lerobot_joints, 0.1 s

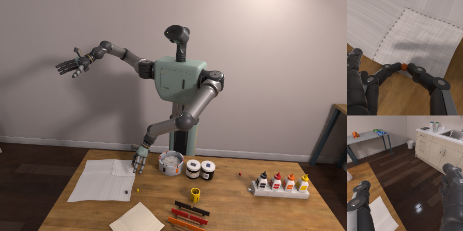R joints 87 125 -57 135 -47 -9 -154, 437 -559 608, 92 -22 -34, -22 -97 3, 126, tips 0 -75 145, 23 74 147, 0 74 147, -23 74 147. L joints 70 -7 -128 93 -32 -51 -136, 404 -157 34, 48 -33 -82, -64 -76 -7, 6, tips 0 11 144, 23 -81 144, 0 -13 146, -23 -79 145. Torso joints 830. Base. Camera 1278 462 1007, -81 -33 -49, -40 92 5
{"right_j1.pos": 87.2, "right_j2.pos": 125.4, "right_j3.pos": -57.0, "right_j4.pos": 134.7, "right_j5.pos": -47.2, "right_j6.pos": -8.9, "right_j7.pos": -154.3, "right_grip.pos": 100, "right_thumb_x.pos": 0.0, "right_thumb_y.pos": -75.3, "right_thumb_z.pos": 145.1, "right_index_x.pos": 23.0, "right_index_y.pos": 73.6, "right_index_z.pos": 146.7, "right_middle_x.pos": 0.0, "right_middle_y.pos": 73.6, "right_middle_z.pos": 146.7, "right_ring_x.pos": -23.0, "right_ring_y.pos": 73.6, "right_ring_z.pos": 146.7, "left_j1.pos": 70.4, "left_j2.pos": -6.5, "left_j3.pos": -127.7, "left_j4.pos": 92.7, "left_j5.pos": -32.2, "left_j6.pos": -51.4, "left_j7.pos": -136.4, "left_grip.pos": 5, "left_thumb_x.pos": 0.0, "left_thumb_y.pos": 11.5, "left_thumb_z.pos": 143.8, "left_index_x.pos": 23.0, "left_index_y.pos": -80.8, "left_index_z.pos": 144.0, "left_middle_x.pos": 0.0, "left_middle_y.pos": -12.7, "left_middle_z.pos": 145.9, "left_ring_x.pos": -23.0, "left_ring_y.pos": -78.7, "left_ring_z.pos": 144.5, "t1.pos": 829.5, "forward.pos": 0.0, "left.pos": 0.0, "turn_left.pos": 0.0}

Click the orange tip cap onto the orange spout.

{"right_j1.pos": 87.2, "right_j2.pos": 125.4, "right_j3.pos": -56.9, "right_j4.pos": 134.8, "right_j5.pos": -47.3, "right_j6.pos": -8.9, "right_j7.pos": -154.2, "right_grip.pos": 100, "right_thumb_x.pos": 0.0, "right_thumb_y.pos": -75.3, "right_thumb_z.pos": 145.1, "right_index_x.pos": 23.0, "right_index_y.pos": 73.6, "right_index_z.pos": 146.8, "right_middle_x.pos": 0.0, "right_middle_y.pos": 73.6, "right_middle_z.pos": 146.8, "right_ring_x.pos": -23.0, "right_ring_y.pos": 73.6, "right_ring_z.pos": 146.8, "left_j1.pos": 71.7, "left_j2.pos": -1.4, "left_j3.pos": -122.3, "left_j4.pos": 99.2, "left_j5.pos": -41.0, "left_j6.pos": -54.9, "left_j7.pos": -130.2, "left_grip.pos": 0, "left_thumb_x.pos": 0.0, "left_thumb_y.pos": -9.8, "left_thumb_z.pos": 132.0, "left_index_x.pos": 23.0, "left_index_y.pos": -79.2, "left_index_z.pos": 144.2, "left_middle_x.pos": 0.0, "left_middle_y.pos": 22.0, "left_middle_z.pos": 125.2, "left_ring_x.pos": -23.0, "left_ring_y.pos": -78.1, "left_ring_z.pos": 145.6, "t1.pos": 829.5, "forward.pos": -0.1, "left.pos": 0.2, "turn_left.pos": 0.0}
